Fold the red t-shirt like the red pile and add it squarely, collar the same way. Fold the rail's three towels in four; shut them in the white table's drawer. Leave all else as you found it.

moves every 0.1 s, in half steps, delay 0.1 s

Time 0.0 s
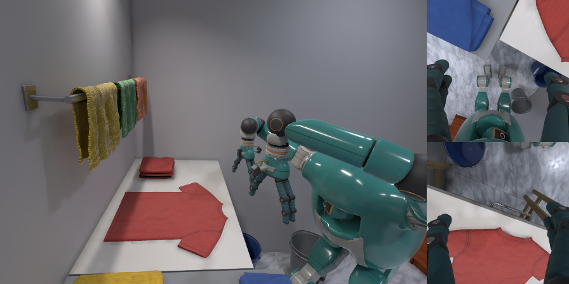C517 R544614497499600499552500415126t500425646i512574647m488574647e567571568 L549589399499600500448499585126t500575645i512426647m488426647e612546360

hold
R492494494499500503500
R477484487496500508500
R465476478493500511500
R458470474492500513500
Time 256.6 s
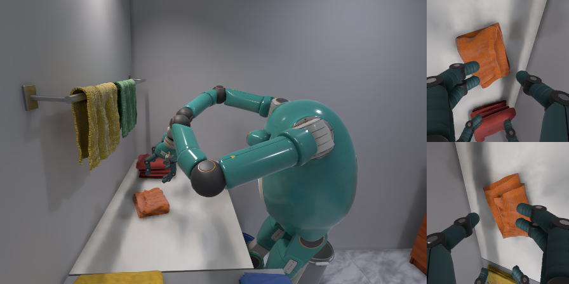C517 R450603496458590488590543509051t500465646i512533647m488533647e511531565 L454603461461592512408463487050t500534646i512467647m488467647e506568388

R508500544500510500500 L495500544500510500500 B500500522
R507500542500508500500 L495500544500510500500 B500500522
R506500542500508500500 L497500541500508500500 B500500522
R507500540500508500500 L498500539500508500500 B500500521
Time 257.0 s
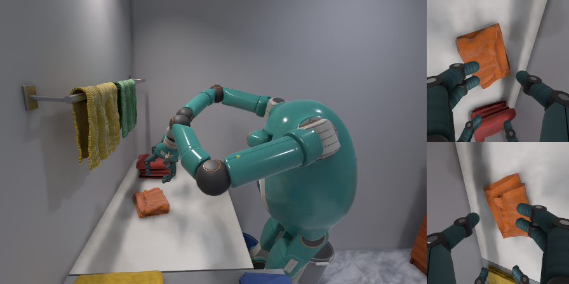C517 R450603496458590489590543509051t500465646i512533647m488533647e508531566 L454603461462592512408463486050t500534646i512467647m488467647e509567389

R506502538499508498500 L497500537500508500500 B500500520
R507500534499508498500 L496498533500506500500 B500500518
R506500532500508500500 L497500530500506500500 B500500517
R505500528502506499500 L498500526500506500500 B500500515
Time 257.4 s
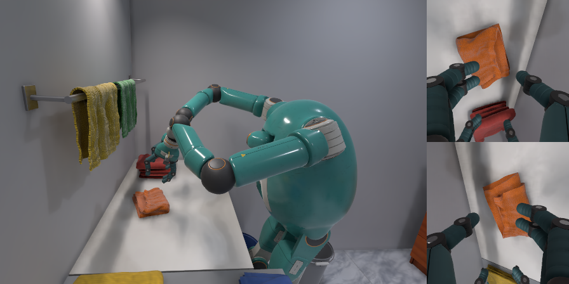C517 R450603496459590488590542509051t500465646i512533647m488533647e505530567 L454603461462592511408463486050t500534646i512467647m488467647e512567391

R504500524502504499500e508490512 L497500524500506500500 B500500513
R502500518500504500500 L497500518 B500500510
R502500514 L499500515501502502500 B500500507
R501500510500502500500 L499500511 B500500505
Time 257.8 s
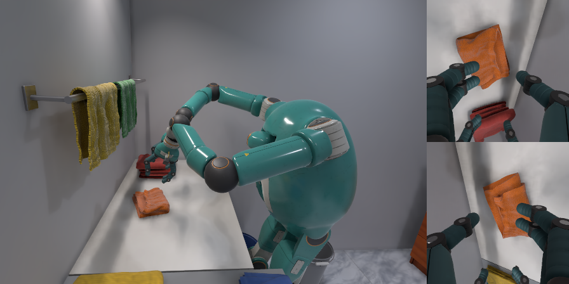C517 R450603495459590489590542510051t500465646i512533647m488533647e503529567 L454603460462592511408463486050t500534646i512467647m488467647e514566391

L499500504500502500500
R500500500
hold
hold
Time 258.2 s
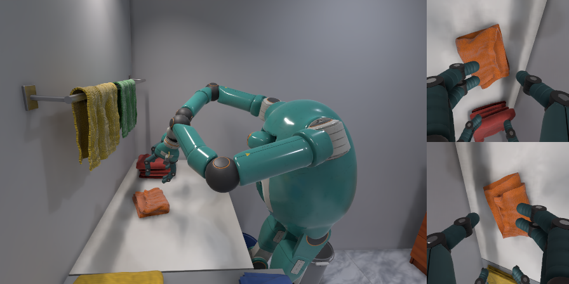C517 R450603495459590489590542510051t500465646i512533647m488533647e503529567 L454603461461592511408463486050t500534646i512467647m488467647e514566392

R506478506499500503500t500502500i500498500m500498500 L506478498501502504500t500498500i500502500m500502500
R510456511499500504500t500503500 L511456496503502508500t500497500
R513446513498498507500t500507499i500494499m500494499 L513446496503504509500t500493499i500505499m500506499
R513448513498498507500t500502500i500498500m500498500 L514446498504504507500t500497500i500502500m500503500
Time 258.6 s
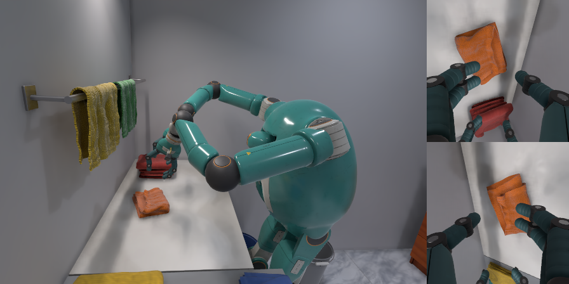C517 R451596497457589488589545510047t500467646i512532647m488531647e504526570 L455596460458590513410460487047t500532646i512468647m488468647e514565390

R511440513498500507500t500499500m500501500 L511440496505504509500t500501500i500500501m500500499
R509436514498500507500i500501500m500502500 L509436497504504511500i500499500m500498500
R509430516499498509500i500501500 L509430495504504511500i500499500
R508424516499498509500 L509424497504504511500
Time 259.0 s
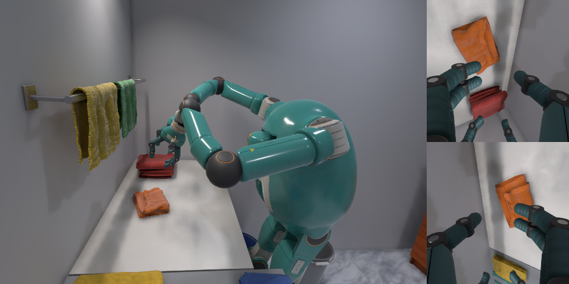C517 R454583500452586486586550510045t500468645i512530647m488531646e509520575 L458583460452586517412453488045t500531645i512469647m488469646e515560386

R506418517499498509500e530464522 L509416495504506513500
R501414516497498509500e532464521 L505414496507506515500
R499410515497498511500e531468517 L503410497507506515500
R497404516497500511500 L504404499505506515500
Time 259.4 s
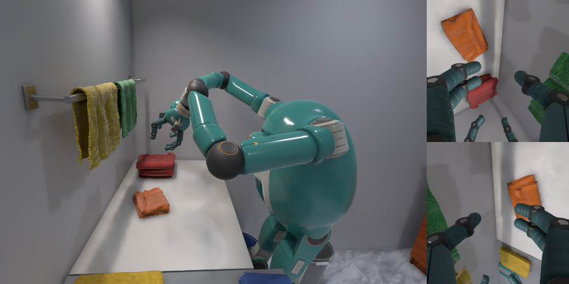C517 R454564504445582484582556510046t500468645i512531647m488531646e516513581 L459564459444580523417445490046t500532645i512469647m488469646e515553383

R494402515497500509500 L499402498504504511500
R490400514 L495400497503504508500
R483398512 L489398499501502504500
R478398509 L483396499
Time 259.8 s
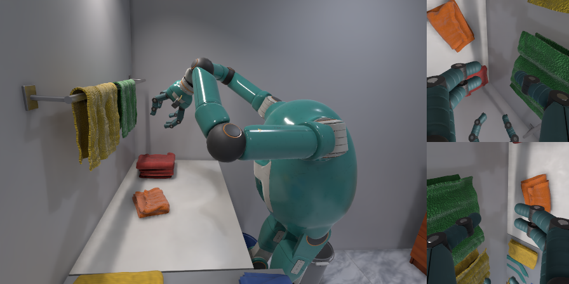C517 R453542507441579482579561509046t500468645i512531647m488531646e521507583 L459542458439574527422438491046t500532645i512469647m488469646e514542383

R473404509501500502500e501468477 L476402497
R471410508 L472410497
R470420506 L472420497
R468430506 L469432496
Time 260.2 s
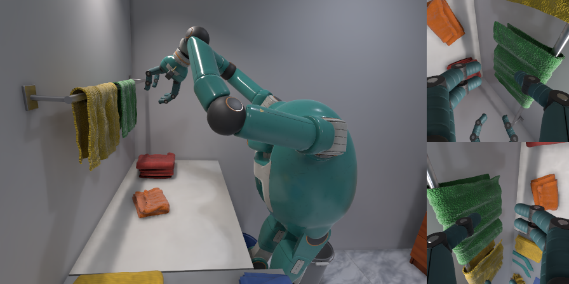C517 R447521509441578482578561509046t500468645i512531647m488531646e521501578 L453521458439574527421439491046t500532645i512469647m488469646e513527389

R466440507 L465444495
R463450504 L462454494
R458460501 L459462490
R455464498 L454468490
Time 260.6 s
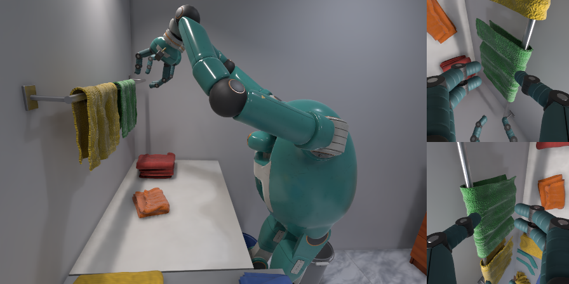C517 R439509510441579482579561510046t500468645i512531647m488531646e518498571 L446509456439574527421439491046t500532645i512469647m488469646e514517396

R453470497 L450474489
R454474496 L454478488
R472486497 L472486492
R491494499
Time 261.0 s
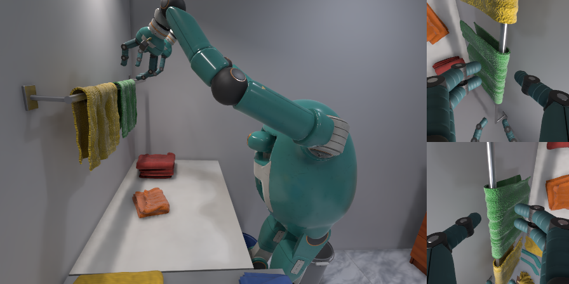C517 R430503509441579482579561510046t500468645i512531647m488531646e514496561 L436504454439574527421439491046t500532645i512469647m488469646e515511403

L500500500
hold
R498502501t500504500i500497500m500497500 L498502501t500497500i500503500m500503500
R493508498t500505499i500496499m500496499 L492506503t500495499i500504499
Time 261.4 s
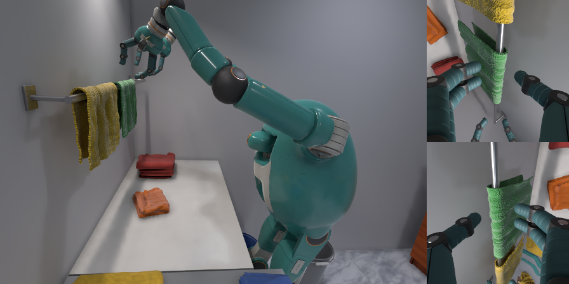C517 R429502509440578482578562509046t500468645i512531647m488531646e514496560 L435503454439574527422438491046t500532645i512469647m488469646e515510404

R487512498499500498500t500503500i500497500m500497500e497498492 L487510506t500497500i500503500
R484514497t500506499i500495499m500496499 L484512509501500497500t500494499i500505499m500504499
R482514497501500497500t500512497i500491498m500491498 L482512510t500488497i500509498m500510498
R480518496501500497500t500499501i500501501m500500501 L481514513499500498500t500501501i500500501m500500501
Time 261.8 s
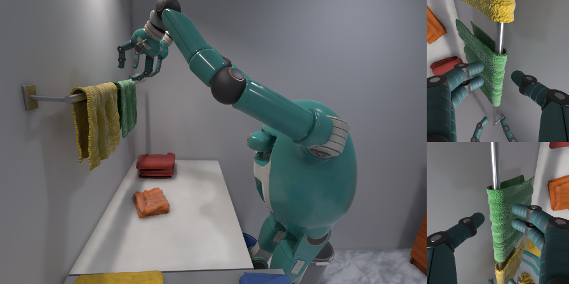C517 R427505509441579482579561509035t500474645i512526646m488526646e513496558 L432506455439575527421440490035t500526645i512474646m488473646e514511406

R477522495i500503501 L477520514499500498500i500497501
R475524496499500498500t500493502 L475522514501500497500t500507502
R477524495 L475524513501500497500m500498500
R479526492501500497500m500501500 L477524512
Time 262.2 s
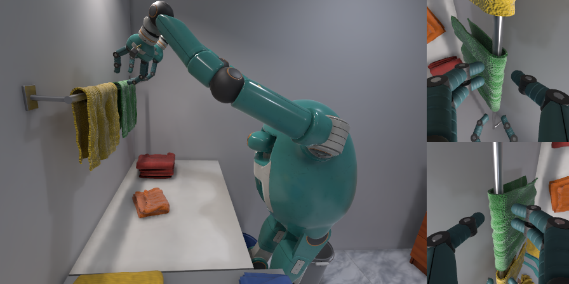C517 R421510508443580482580559510037t500472646i512527646m488527647e510498555 L427510458441576527420441490037t500528646i512473646m488473647e514510411

R479524494 L480522509
R484522495500500500500 L482522508
R486520496 L484520508
R486518496 L485518507
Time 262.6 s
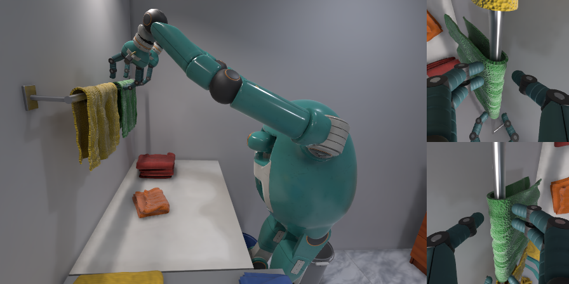C517 R417515506444581483581558510038t500472646i512527646m488527647e508500552 L423515460441576527420441490038t500528646i512473646m488473647e513512415

R489514497 L489514506
R495508497 L494510502
hold
hold
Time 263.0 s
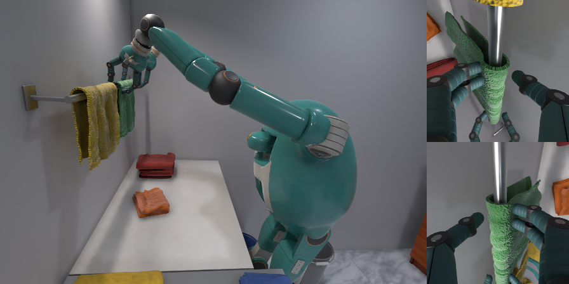C517 R415517506443581483580559510038t500472646i512527646m488527647e506502551 L421518461441576527420441490038t500528646i512473646m488473647e513513417

hold
hold
hold
hold
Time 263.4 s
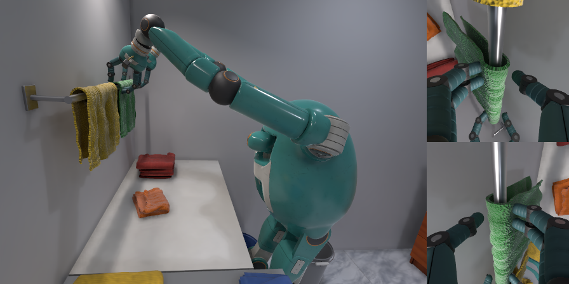C517 R416517506443581483580559510038t500472646i512527646m488527647e506502551 L421518461441576527420441490038t500528646i512473646m488473647e513513417

hold
hold
hold
hold
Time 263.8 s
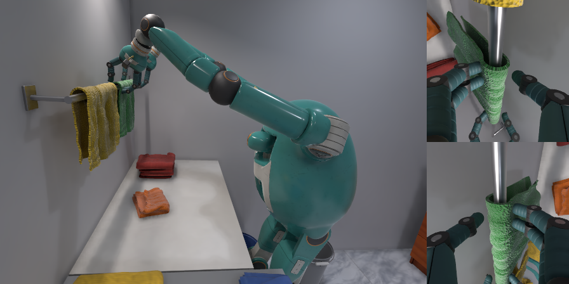C517 R416517506443581483580559510038t500472646i512527646m488527647e506502551 L421518461441576527420441490038t500528646i512473646m488473647e513513417

hold
hold
hold
hold
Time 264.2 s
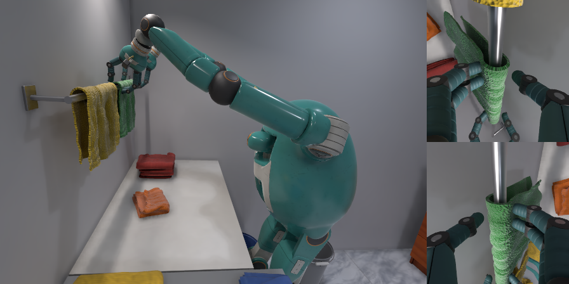C517 R416517506443581483580559510038t500472646i512527646m488527647e506502551 L421518461441576527420441490038t500528646i512473646m488473647e513513417

hold
R500502500t500503500i500498500m500497500 Lt500497500i500502500m500503500
Rt500505500i500495500m500495500 Lt500495500i500505500m500505500
R502502499t500505500m500495500 L502502499t500495500m500505500
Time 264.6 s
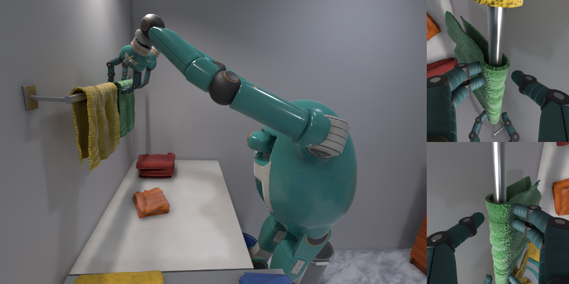C517 R416518506443581483580559510036t500473646i512526646m488526647e506502551 L421518461441576527420441490036t500527646i512474646m488474647e513513417

Rt500505500i500495500m500495500 Lt500495500i500505500m500505500
R503502501t500505500i500495500m500494500 L502502499t500495500i500505500m500505500
Rt500505500i500495500m500494500 L503500501t500495500i500505500m500505500
Rt500505500i500495500m500494500 Lt500495500i500505500m500505500
